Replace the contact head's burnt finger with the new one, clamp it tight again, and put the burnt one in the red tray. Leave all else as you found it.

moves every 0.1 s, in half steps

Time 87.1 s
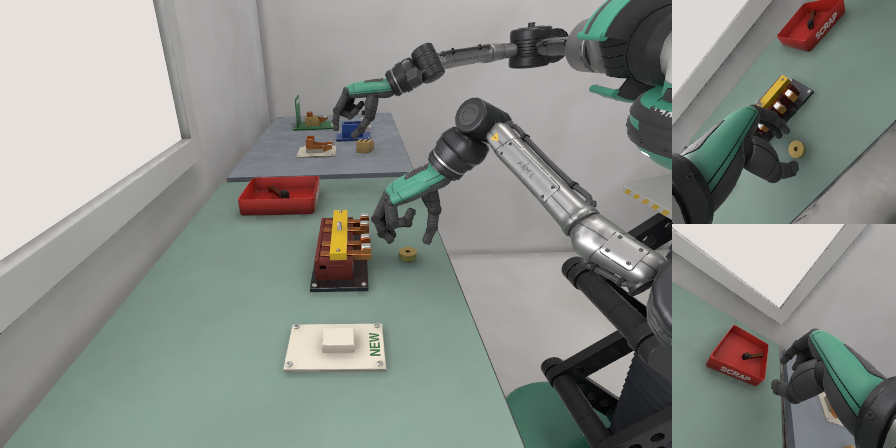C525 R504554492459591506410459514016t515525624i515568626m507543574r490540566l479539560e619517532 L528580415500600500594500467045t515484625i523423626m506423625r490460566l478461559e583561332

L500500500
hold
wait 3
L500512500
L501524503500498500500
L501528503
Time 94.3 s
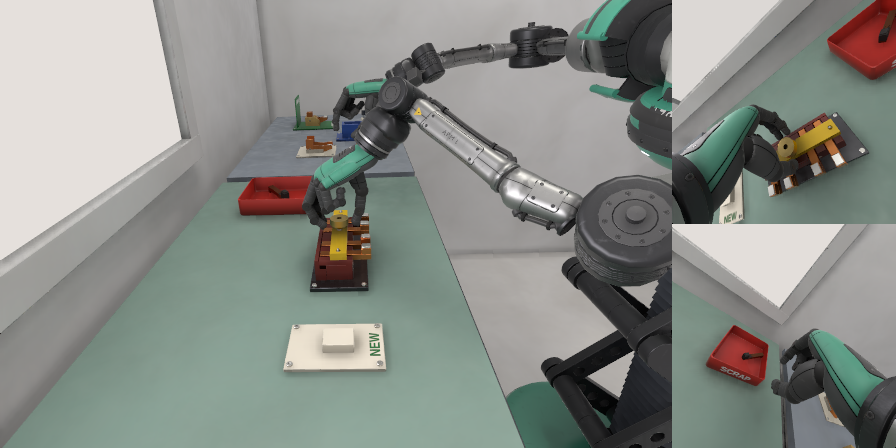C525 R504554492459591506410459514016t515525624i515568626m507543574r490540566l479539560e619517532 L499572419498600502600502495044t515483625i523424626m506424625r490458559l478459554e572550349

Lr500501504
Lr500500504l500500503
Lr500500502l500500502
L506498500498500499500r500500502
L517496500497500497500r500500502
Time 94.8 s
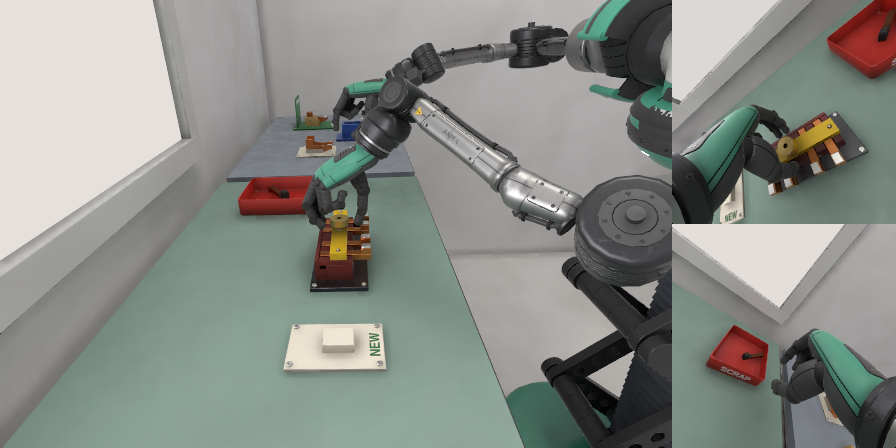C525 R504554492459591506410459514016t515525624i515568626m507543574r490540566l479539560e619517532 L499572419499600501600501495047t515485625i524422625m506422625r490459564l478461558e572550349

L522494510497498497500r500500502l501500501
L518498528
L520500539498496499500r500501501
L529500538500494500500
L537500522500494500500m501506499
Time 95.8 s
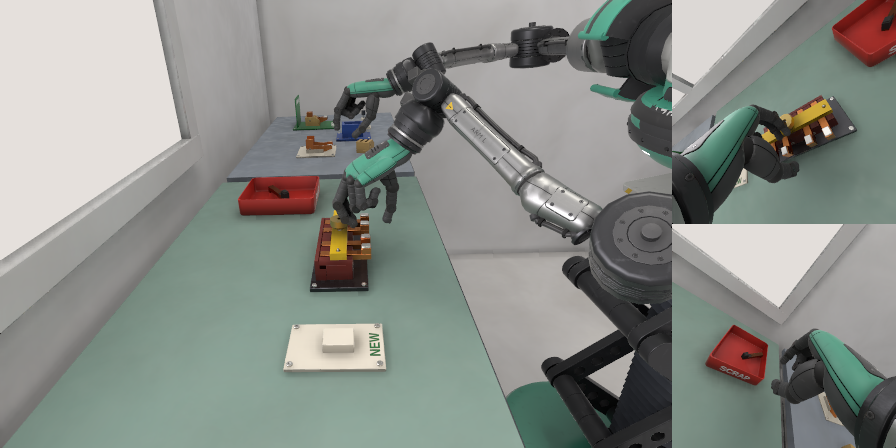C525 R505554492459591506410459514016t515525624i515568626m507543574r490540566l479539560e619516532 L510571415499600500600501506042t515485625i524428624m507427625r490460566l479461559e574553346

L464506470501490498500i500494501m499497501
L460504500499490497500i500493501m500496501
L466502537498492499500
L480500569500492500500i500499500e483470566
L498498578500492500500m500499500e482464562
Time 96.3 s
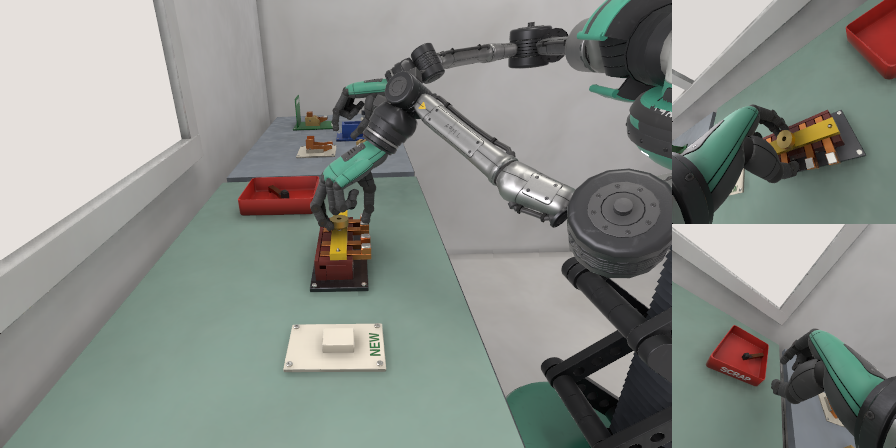C525 R504554491459591506410459514016t515525624i515568626m507543574r490540566l479539560e619517532 L502572421500600500599500514050t515484625i523420625m506419626r490460566l479461559e572549353

L517496561500492500500i501504500e487470538
L531498532500492500500m500506499e491482507
L538498505502492501500i500501500m500508499e496496486
L538500471500492500500m499508498e504510465
L532500435500492500500m498508498e508520441
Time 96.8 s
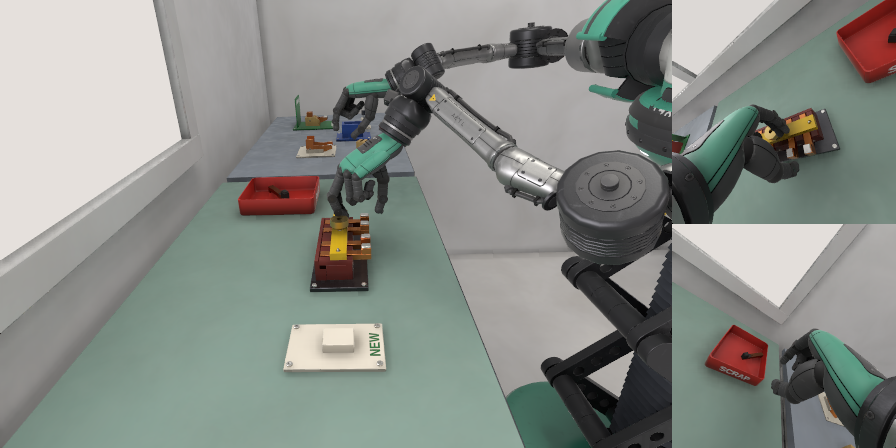C525 R504554492459591506410459514016t515525624i515568626m507543574r490540566l479539560e619517532 L510571426500600501598500519046t515485625i524422625m509426624r490460566l479461559e570546355

L512502417498490499500m497505499
L488506432499488497500m498498501
L468506463499488497500i500494501m499497501
L462506495500490500500i500493501m500496501
L463502532500492500500i500497500
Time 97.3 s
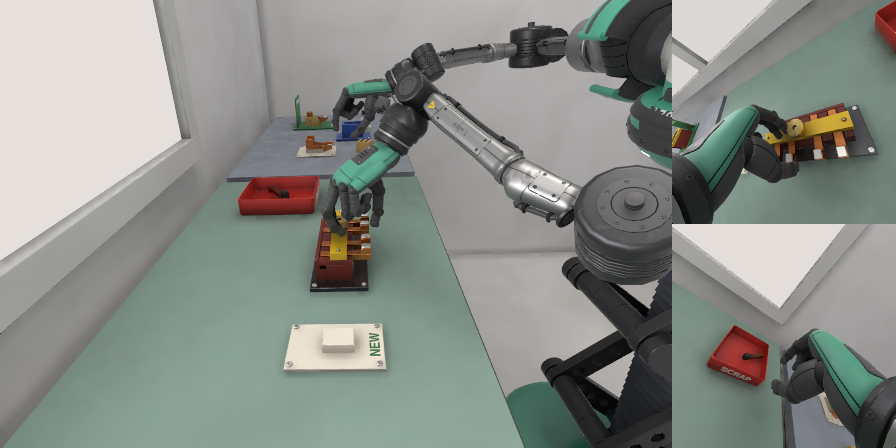C525 R504554491459591506410459514016t515525624i515568626m507543574r490540566l479539560e619517532 L505573415500600500596500528047t515484625i523422626m506423625r490460566l479461559e570547348

L469498563500492500500e487466572
L484496575500492500500e487458572
L506498561500492500500i501504500e491464550
L525500537500492500500e493478519
L538498513502492501500i500501500m500507499e494488492
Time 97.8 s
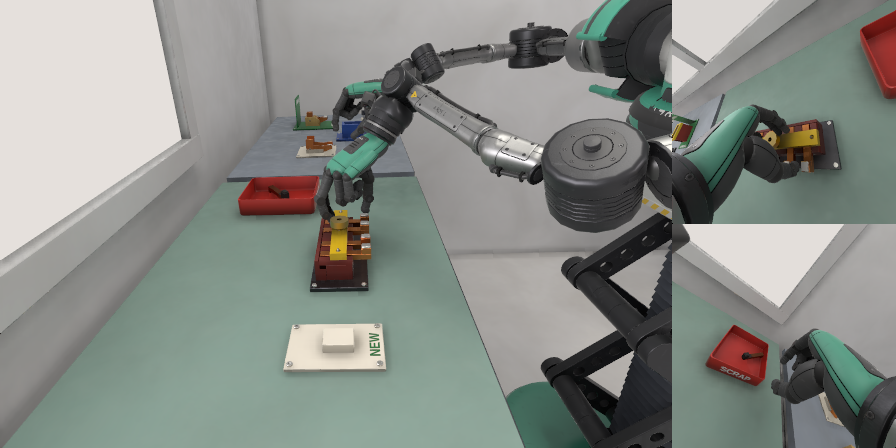C525 R504554492459591506410459514016t515525624i515568626m507543574r490540566l479539560e619517532 L504572429500600500594500535050t515485625i524422626m507417626r490460566l479461559e567539361

L543498479500492500500m500508499e493494461
L542498441500492500500m498509499e494504432
L526500422498490499500m497506499e499510430
L500504434499490497500m498499500e502508452
L476504460499490497500i499494501m500497501e499498485
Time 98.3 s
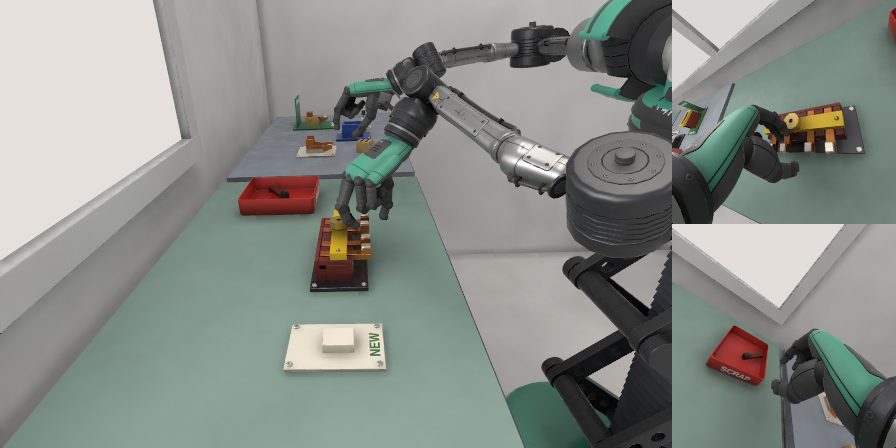C525 R504554491459591506410459514016t515525624i515568626m507543574r490540566l479539560e619516532 L510572417499600500591500541042t515485625i523428625m506426625r490460566l479461559e567539349

L462506487499490497500i500492501m500496501
L457504521500490500500i501492501
L457502557500492500500i501494500e494464576
L473498571500492500500e494452583
L496496560500492500500i501501500e499458563
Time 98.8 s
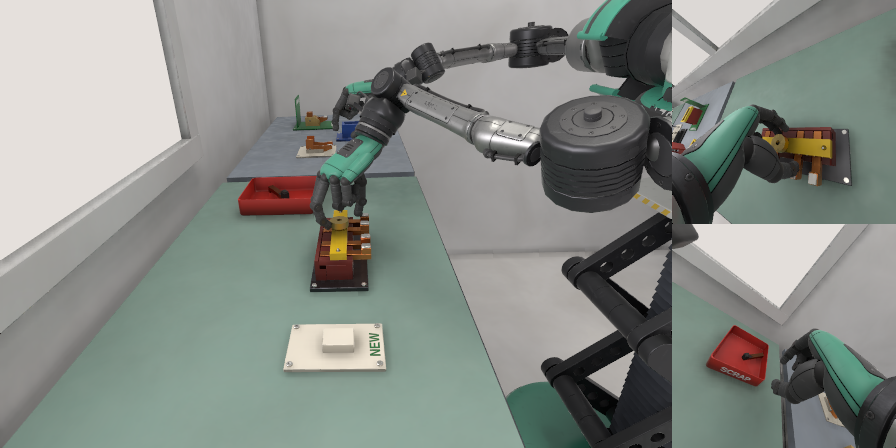C525 R504554491459591506410459514016t515525624i515568626m507543574r490540566l479539560e619516532 L500573426500600499587500549052t515484625i524418626m506417626r490460566l479461559e565532361

L519498541502494501500i500503500e499474532
L536496519501494503500m500507499e495482502
L546498489499492502500i500503500m499508498e490484469
L552498450500490500500m498509498e485490433
L539500427499488497500m498506499e491498425
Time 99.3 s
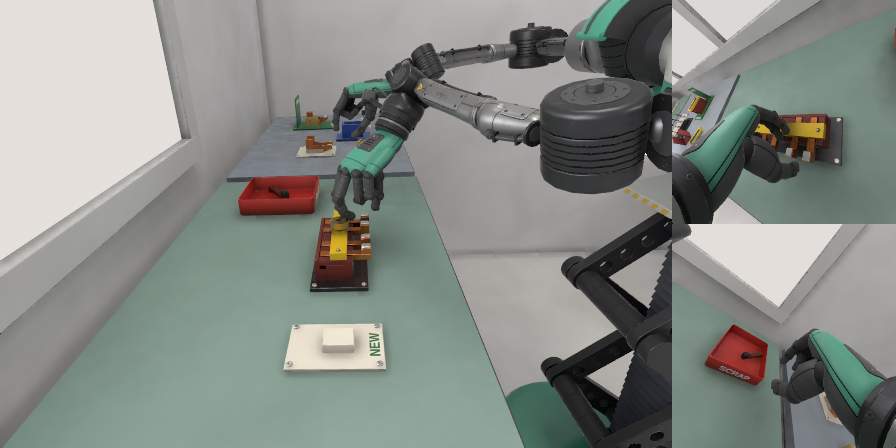C525 R504554492459591506410459514016t515525624i515568626m507543574r490540566l479539560e619517532 L510572425499600500585501553043t515485625i525425625m507427624r490460566l479461559e564527359

L511504434501490498500m498498501e496504446
L483504458499490497500i499495500m500497501
L465504479499490497500i500492501m500496501
L459502502501492498500i500491501
L459502519500494500500i501491500
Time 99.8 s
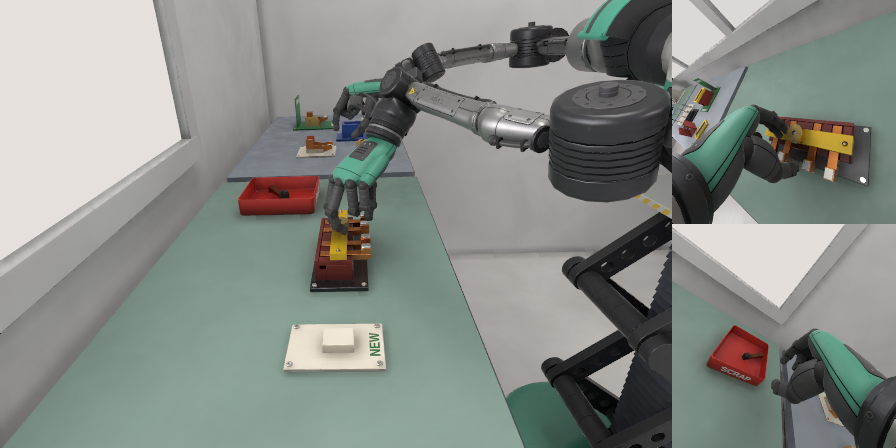C525 R504554491459591506410459514016t515525624i515568626m507543574r490540566l479539560e619516532 L504573418500600500580500560048t515484625i522420626m506423625r490460566l479461559e564527355

L465500521e500478542
L473500505i501500500e498476518
L482500491i500503500e497486501
Li500504500
hold
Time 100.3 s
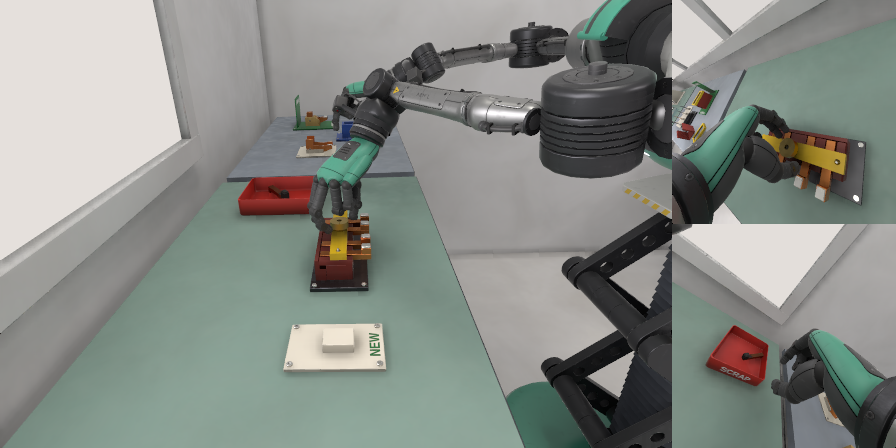C525 R504554491459591506410459514016t515525624i515568626m507543574r490540566l479539560e619516532 L499573419500600500580500560047t515485625i523421625m506423625r490460566l479461559e563523360

hold
hold
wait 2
Lt500497500i500503500m500503500
Lt500495500i500505500m500505500
Lt500495500i500505500m500505500
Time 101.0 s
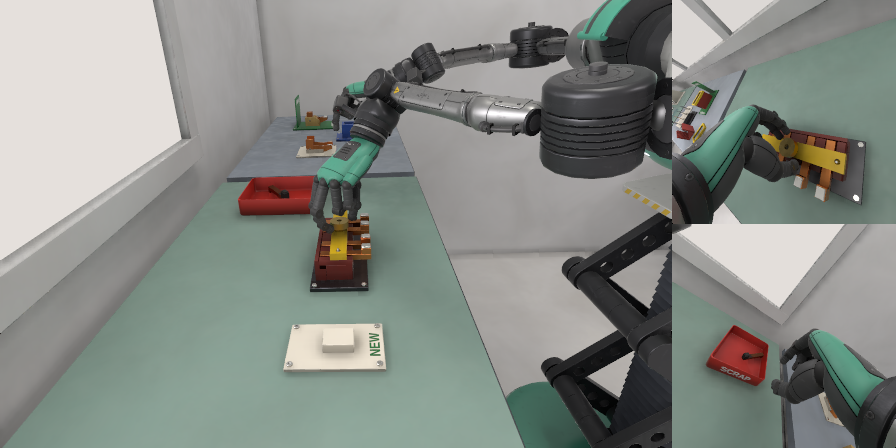C525 R504554492459591506410459514016t515525624i515568626m507543574r490540566l479539560e619517532 L499573419500600500580500560040t515481625i524426625m506426625r490460566l479461559e563523360

Lt500495500i500505500m500505500
Lt500495500i500505500m500505500
Lt500495500i500505500m500505500
Lt500495500i500505500m500505500
Lt500495500i500505500m500503500
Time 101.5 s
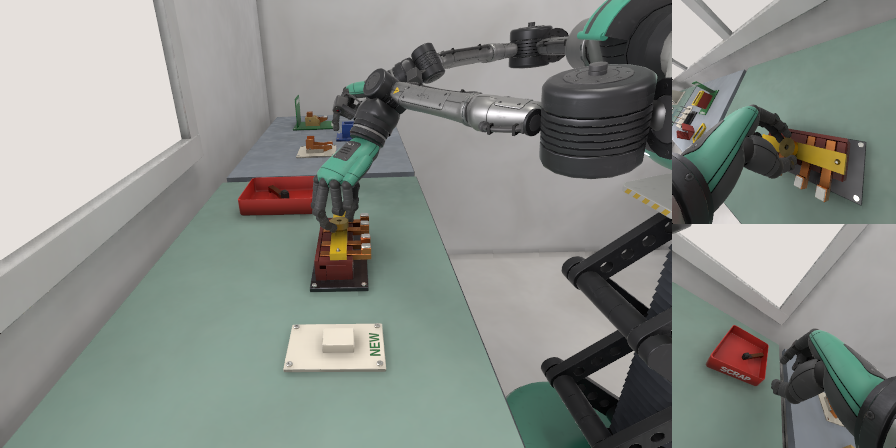C525 R504554492459591506410459514016t515525624i515568626m507543574r490540566l479539560e619517532 L499573419500600500580500560026t515474625i524433626m506433626r490460566l479461559e563523360

Lt500497500i500501500m500500499
Lt501488497i499505499m500506498r500500499l500500499
Lt502477492i499511496m499512495r500500497l500500497
Lt502476492
Lt502479493r500500497l501500497
L500500500500510500500i498510497r500500497
L499502502500526500500r500500497l501499498
